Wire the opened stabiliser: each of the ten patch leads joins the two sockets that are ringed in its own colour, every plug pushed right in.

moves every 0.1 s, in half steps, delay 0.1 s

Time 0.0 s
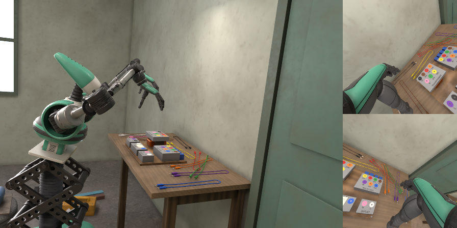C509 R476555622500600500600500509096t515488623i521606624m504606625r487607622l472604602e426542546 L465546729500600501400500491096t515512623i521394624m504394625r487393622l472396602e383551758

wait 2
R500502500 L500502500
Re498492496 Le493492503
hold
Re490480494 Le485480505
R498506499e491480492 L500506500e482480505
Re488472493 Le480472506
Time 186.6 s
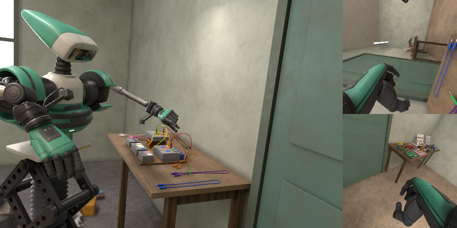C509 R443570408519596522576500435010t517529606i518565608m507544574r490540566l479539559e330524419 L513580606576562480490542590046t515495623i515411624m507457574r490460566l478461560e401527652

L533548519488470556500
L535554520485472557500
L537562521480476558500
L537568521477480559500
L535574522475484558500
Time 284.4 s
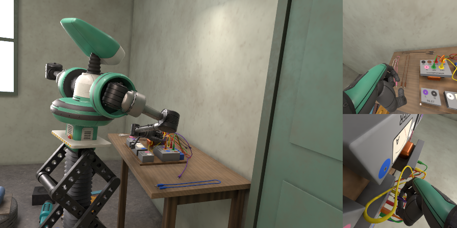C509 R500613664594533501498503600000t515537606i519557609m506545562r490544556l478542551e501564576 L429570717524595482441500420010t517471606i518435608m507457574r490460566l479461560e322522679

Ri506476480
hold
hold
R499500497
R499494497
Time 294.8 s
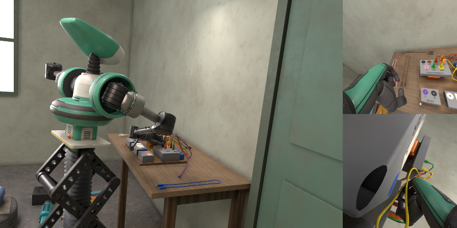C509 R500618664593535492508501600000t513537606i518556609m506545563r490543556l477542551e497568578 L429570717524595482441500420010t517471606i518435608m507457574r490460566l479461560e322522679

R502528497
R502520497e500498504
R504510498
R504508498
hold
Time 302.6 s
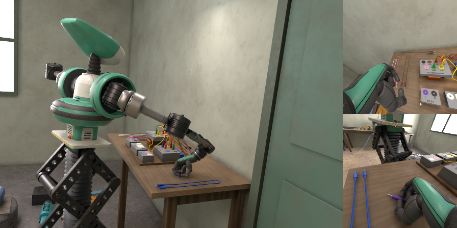C509 R522638589483588455406500535000t518536606i519556608m507544566r490541558l479540553e511562546 L429570718524595482441500420010t517471606i518435608m507457574r490460566l479461560e322522679

R504452519507502497500t503521485i505479484m500501498r500501498l500501499
R507436533511502493500t502517489i504482488m500501498l500501498
R512426552516504489500t502513492i503486491m500501497r500501498
R516420569522504488500t501510494i502489493m500501498e511464502
R518414580526506486500r499501499e511462509
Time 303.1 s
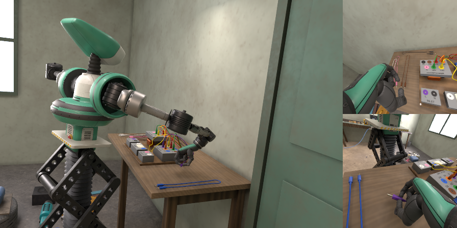C509 R524624598488592464407502537000t518536606i519556608m507545562r490542556l478542550e513557543 L429570717524595482441500420010t517471606i518435608m507457574r490460566l479461560e322522679

R518410584526506486500m500500501r499501500e509464513
R518408587526506486500e507466519
R516410586527506484500
R514412587527506484500
R507416590527506484500t505513493i496490494l500500501
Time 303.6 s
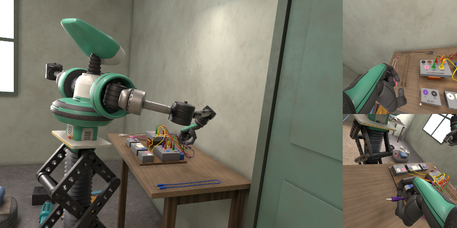C509 R529601621499599487410505543000t516535606i525554607m507545562r490543555l478542550e515548547 L429570718524595482441500420010t517471606i518435608m507457574r490460566l479461560e322522679

R497424595526506486500
R485432599525506483500t505511493i497490494
R474440604525504483500t504514492i501488492e495476537
R464444605527504484500t503516490i502485490e494478539
R459448606527506484500t503519488i502483488e493482538
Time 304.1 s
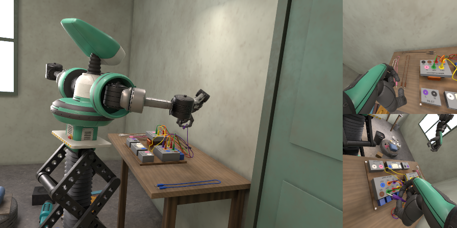C509 R526582647513599509413507548000t519535606i519556608m507545562r490543556l478542551e514542556 L429570718524595482441500420010t517471606i518435608m507457574r490460566l479461560e322522679

R455452604527506484500t503521487i504482487e490488541
R443464597527506484500t503523485i505480485e491492532
R432474589528506485500t503524484i505479484e493494522
R413494578527504484500
R400506569527504484500t503523484
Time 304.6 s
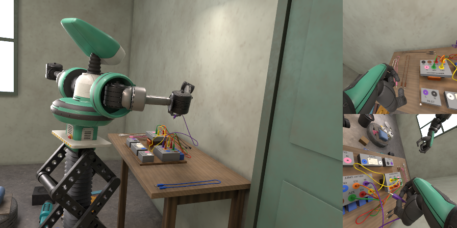C509 R512572673527591531416506555000t519536606i519556608m507545562r490543556l478542551e512538566 L429570718524595482441500420010t517471606i518435608m507457574r490460566l479461560e322522679

R391514564527506484500
R386518560528506485500
R384524559528504485500e486502534
R385532558527504484500e479508544
R388540554528506482500
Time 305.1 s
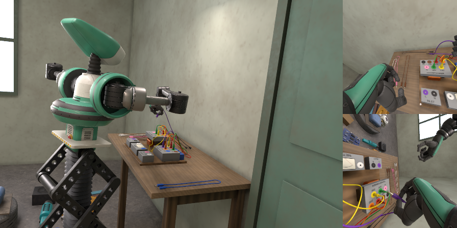C509 R484576690541577549420504560000t520536606i519556608m507545562r490543556l478542551e509540573 L429570718524595482441500420010t517471606i518435608m507457574r490460566l479461560e322522679

R388552550527506484500
R391558549527504484500
R393564546527504484500
R401564544530506483500
R414564538527506484500
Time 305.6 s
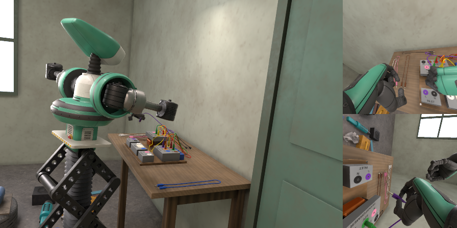C509 R456588704553557563423501564000t520536606i519556608m507545562r490543556l478542551e498552587 L429570718524596482441500420010t517471606i518435608m507457574r490460566l479461560e322522679

R443564526526504486500
R475562513523504486500
R503558499516504489500
R519550493511502493500t502521486i505480485
R519538493t501519488i504481487
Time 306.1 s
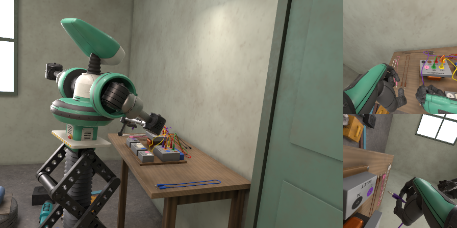C509 R448603709561539569426497567000t520536606i519556608m507545562r490543556l478542551e484572591 L429570718524595482441500420010t517471606i518435608m507457574r490460566l479461560e322522679

R509526496t500515491i503485490m500500499r500501499l500500499
R501512498501500498500t500510494i503489493
Ri502489493
Rl501500500
hold
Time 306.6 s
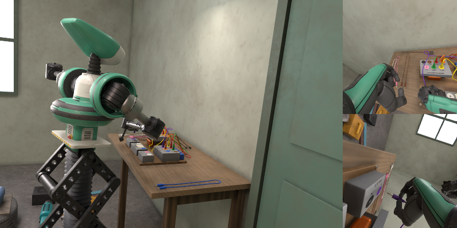C509 R450607708561536570426496567000t519535606i519556608m507545561r490544555l477542550e483576588 L429570718524595482441500420010t517471606i518435608m507457574r490460566l479461560e322522679

hold
hold
hold
R499512502500500493500
R497526501500500488500e479524496
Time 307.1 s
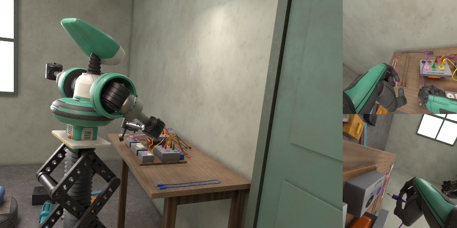C509 R450607708561536570426496567000t519535606i519556608m507545561r490544555l478542550e483576588 L429570718524595482441500420010t517471606i518435608m507457574r490460566l479461560e322522679

R498528499501500491500e478528493
R499522497500500496500
R500516500
R500514500
R500508500
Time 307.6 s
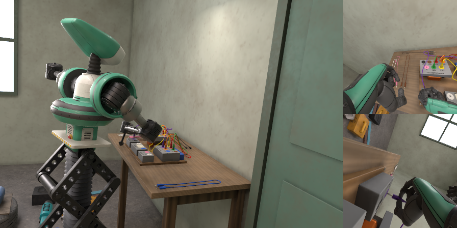C509 R449613708564532570426501567000t518535606i519556608m507545561r490544555l478542550e480580587 L429570718524595482441500420010t517471606i518435608m507457574r490460566l479461560e322522679

Rt501512494i502488492m500500501r500500501l500500501
R501506498t502514492i503486490
Rt502517491i503484489
Rt503519489i504482487
Rt504521487i505480485
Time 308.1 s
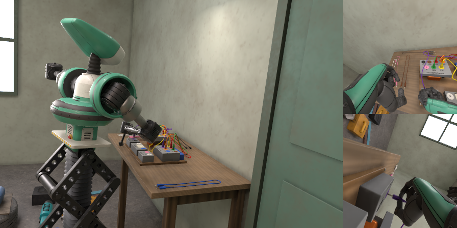C509 R449614708563532570426500567000t517536605i519556608m507545562r490544556l478542551e479581587 L429570717524595482441500420010t517471606i518435608m507457574r490460566l479461560e322522679

Rt504523485i505478482
hold
hold
R503498499
R503494499
R502492501
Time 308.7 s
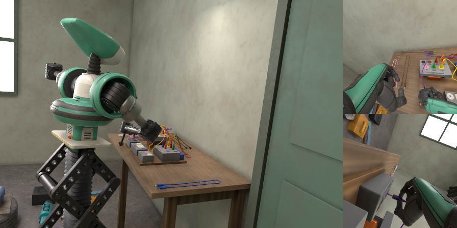C509 R449613708563533570426501567000t518536606i519556608m507545562r490544556l478542551e479581587 L429570718524595482441500420010t517471606i518435608m507457574r490460566l479461560e322522679

Rt503519488i504481485r500500499
Rt502515492i503484489m500501499r500500498l500500499
Rt502511494i502488492
Rt502510495i502489493m500500499r500500499
Rm500499500l501500500
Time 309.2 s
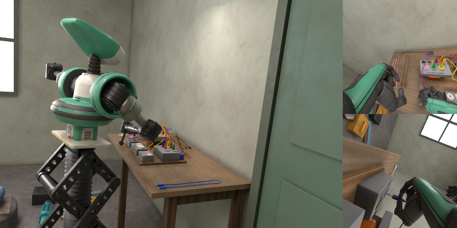C509 R449613708563532570426501567000t518536606i520556608m506546561r490543555l477542550e480580587 L429570718524595482441500420010t517471606i518435608m507457574r490460566l479461560e322522679

hold
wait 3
R501500498
Rm500500501r500500501l500500501
hold
hold
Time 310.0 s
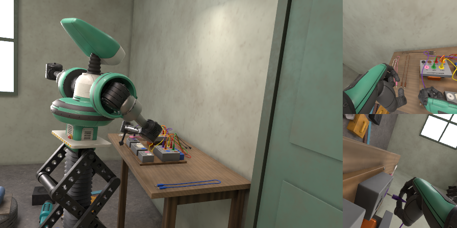C509 R450613708563532570426501567000t518535606i519556608m507545562r490543555l478542550e480580587 L429570718524595482441500420010t517471606i518435608m507457574r490460566l479461560e322522679

R498500496
R496500495
R498504496
R500508500
R500508500
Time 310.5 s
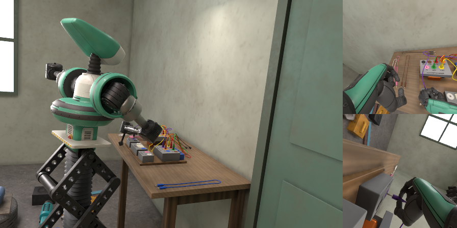C509 R449613707563532570426501567000t518535606i519556608m506545563r490543556l477542551e480581587 L429570718524595482441500420010t517471606i518435608m507457574r490460566l479461560e322522679

R500506500t501512494i502488491
Rt503514493i503486490
Rt503516491i503483488
R501506498t504519489i504481486
Rt504521487i505480484
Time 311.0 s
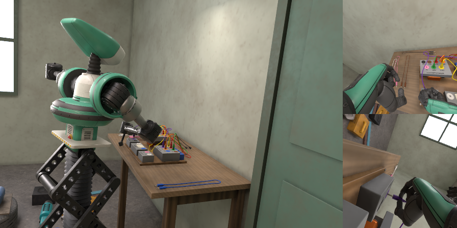C509 R449614708563532570426500567000t517535605i519556608m506545563r490543556l477542551e479581587 L429570717524595482441500420010t517471606i518435608m507457574r490460566l479461560e322522679

Rt504523486i505478482
hold
hold
hold
hold
hold
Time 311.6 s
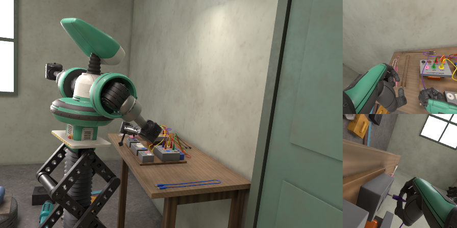C509 R449614707563532570426501567000t517536605i519556608m506545563r490543556l477542551e479581586 L429570717524595482441500420010t517471606i518435608m507457574r490460566l479461560e322522679

R500498500
R500494500
R502494501
Rt503519489i504480485
Rt503515492i503484488m500501498r500501499l500500499
Rt502510495i502488491
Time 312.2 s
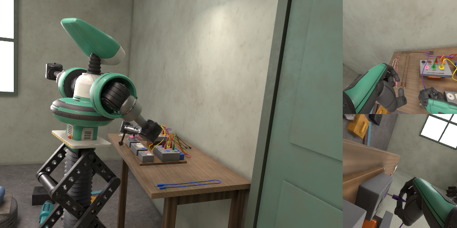C509 R449613708563533570426501567000t518536606i519556608m506545563r490543556l477542551e480581587 L429570718524595482441500420010t517471606i518435608m507457574r490460566l479461560e322522679

Ri502488492m500500499r500500499
Rt502510495m500499501l501500500
hold
hold
hold
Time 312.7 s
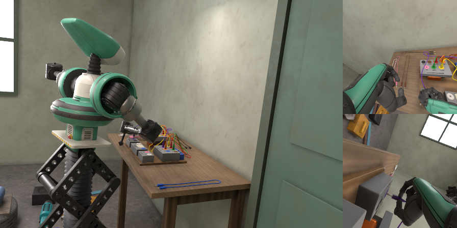C509 R449613708563532570426501567000t518535606i520556608m507545562r490544555l478542550e480581587 L429570718524595482441500420010t517471606i518435608m507457574r490460566l479461560e322522679

hold
R500496504
R499496509
R500498507
hold
hold
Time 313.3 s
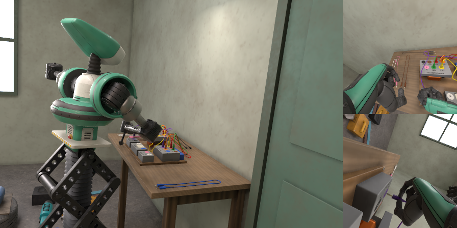C509 R449613709564532570426501567000t518535606i520556608m507545562r490544555l478542550e479580587 L429570718524595482441500420010t517471606i518435608m507457574r490460566l479461560e322522679

R498500499
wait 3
R500504500
R500506500
R500508500
R500506500
Rt502511495i501487491m500500501r500500501l500499501
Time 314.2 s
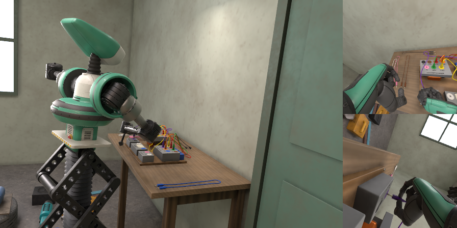C509 R449614709563532570426501567000t518535606i520556608m507545562r490544555l478542550e479581587 L429570718524595482441500420010t517471606i518435608m507457574r490460566l479461560e322522679

Rt502510495i501488492
R499500497
hold
hold
hold
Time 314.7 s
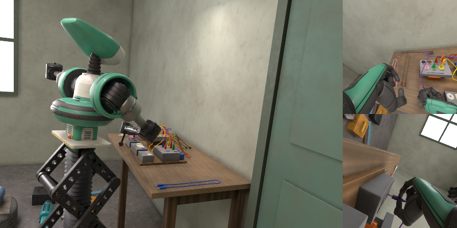C509 R449614709563532570426501567000t518535606i520556608m506545563r490544556l478541551e478581587 L429570718524595482441500420010t517471606i518435608m507457574r490460566l479461560e322522679

R500508496
R500514493
R501520491t502512495i501487491
R502522494t503514493i502485489
R504522498t503517491i503483486
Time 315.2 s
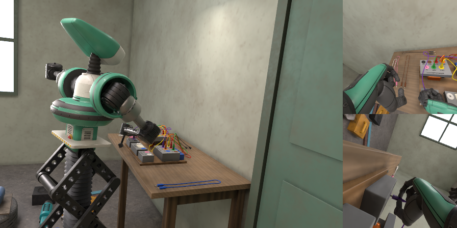C509 R449616708563532570426500567000t518535606i520556608m506545563r490544556l478541551e478582586 L429570717524595482441500420010t517471606i518435608m507457574r490460566l479461560e322522679

R502526497t504519489i503481484
R502528497t505521487i505480483
R502532497t506523485i506478481
R502532497t504523484i505478482
R502536497
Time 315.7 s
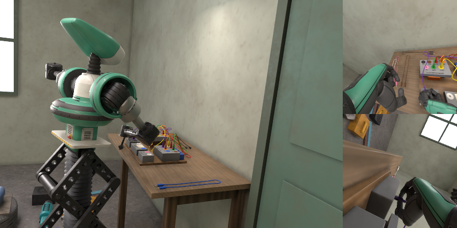C509 R449619708563532571426500567000t516536605i519556608m507545563r490544556l478541551e477584586 L429570717524596482441500420010t517471606i518435608m507457574r490460566l479461560e322522679

R501534498
hold
R501518498
R500510500
R500508500
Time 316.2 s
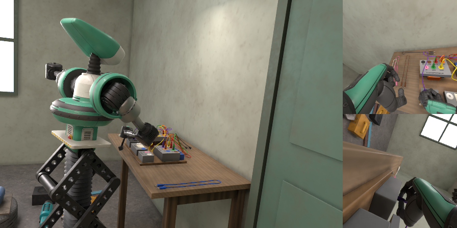C509 R449620708563532571426500567000t513536605i519556609m507545563r490544556l478541551e476585585 L429570717524596482441500420010t517471606i518435608m507457574r490460566l479461560e322522679

hold
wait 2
R499500502500500500500
hold
hold
R500502500
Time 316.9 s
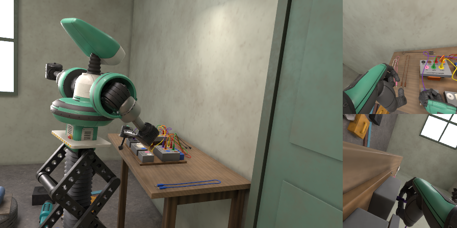C509 R449620708563532570426499567000t514536605i519556609m507545563r490544556l478541551e476584585 L429570717524595482441500420010t517471606i518435608m507457574r490460566l479461560e322522679

R500500500500500500500
hold
hold
hold
R500500500
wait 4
Rt503513493i502486491
Rt500501499i500498499
Rt500499500i500501500
Rt500498500i500502500
Rt500498500i499502500
Rt500497500i499502500
Rt501492502i499508499m500499504r500499502l500499501
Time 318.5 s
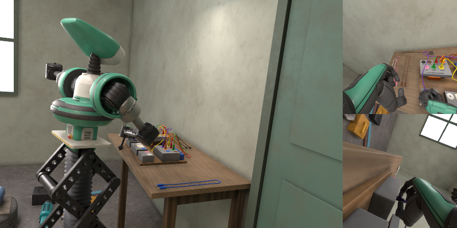C509 R449620708563532570426499567003t514534605i519559609m507545563r490544556l478541551e476585585 L429570718524595482441500420010t517471606i518435608m507457574r490460566l479461560e322522679

R500498500t502494501i499506499m500498507r500498506l501498505
Rt502498500m500498507r500499504l501499504
Rt502501500m500500506r500498506l501499503
R496500495m500501504r500500503l501499504
R488502485498500499500m500501503r500500502
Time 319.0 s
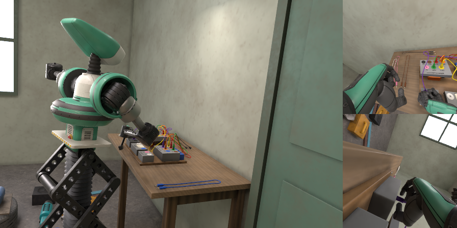C509 R449620708563532570426499567010t516529606i517565608m507543571r490542561l478540555e476584585 L429570718524595482441500420010t517471606i518435608m507457574r490460566l479461560e322522679

R484496469496504502500t500495500i499505499r500500502l500500504
R487484449493510507500t500489502i499510500r500499503l500500502
R497472430490518512500t499486504i498515504m500500501
R517466414484526521500t497484511i498517512
R532464404478532527500t499485514i499513514e539502454
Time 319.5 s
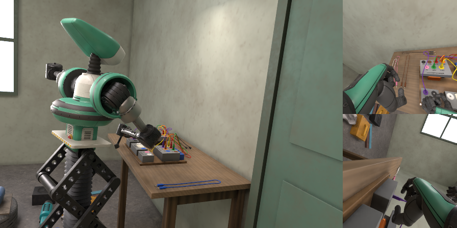C509 R447617698566539565430499572025t517519608i516575609m507544574r490541566l479539560e480586580 L429570718524595482441500420010t517471606i518435608m507457574r490460566l479461560e322522679

R542464396475534532500t499490511i500507510e538498451
R544464393472534532500i500502504e534498450
R547466392471534534500e530500448
R548470391470534536500e528500449
R548472391469532537500e525498445
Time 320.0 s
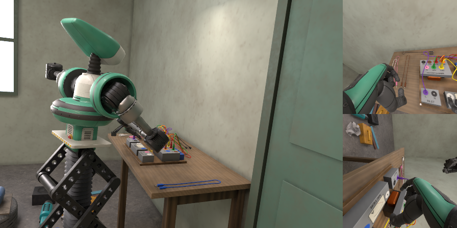C509 R457609670565568535453501588047t515505623i515589623m507544574r490540566l479539560e489586567 L429570718524595482441500420010t517471606i518435608m507457574r490460566l479461560e322522679

R548476391469530537500e523494441
R548484391468528539500
R551490390469526542500
R552494388469524545500
R552500388471522546500
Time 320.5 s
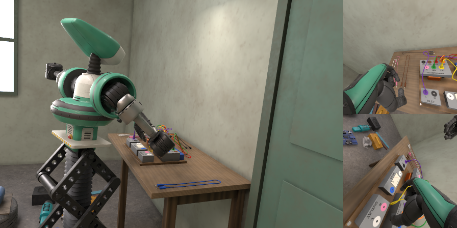C509 R469605641542591499473513595047t515505623i515589623m507544574r490540566l479539560e496585549 L429570718524595482441500420010t517471606i518435608m507457574r490460566l479461560e322522679

R552506388475520548500
R554512388478516550500
R553516387484514551500
R554522385489510555500
R553528382498508556500
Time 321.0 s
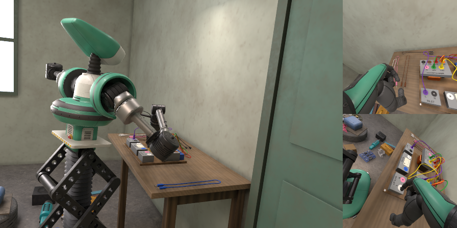C509 R481608611499597476480523595047t515505623i515589623m507544574r490540566l479539560e498578520 L429570718524595482441500420010t517471606i518435608m507457574r490460566l479461560e322522679

R553532382508502555500
R552534381518496549500
R549538385527490543500
R546540390535484531500e480440457
R538542403537482521500
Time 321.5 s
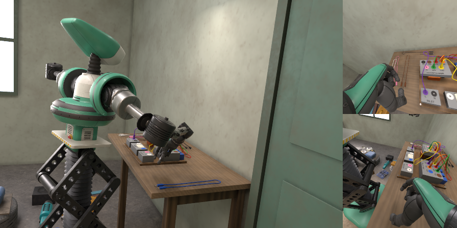C509 R493616581457589484471503596047t515505623i515589623m507544574r490540566l479539560e491555491 L429570717524595482441500420010t517471606i518435608m507457574r490460566l479461560e322522679

R526544422529482514500
R515540446519486507500
R505530473510492504500
R501518491
R498508499500498500500
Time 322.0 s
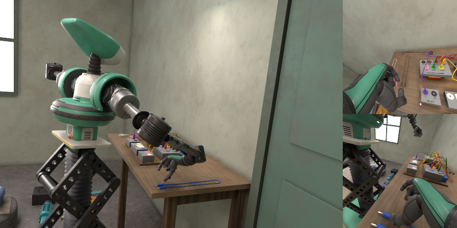C509 R500626564448585498461478590047t515505623i515589623m507544574r490540566l479539560e487557488 L429570717524595482441500420010t517471606i518435608m507457574r490460566l479461560e322522679

hold
hold
hold
hold
R502512501
R503522502
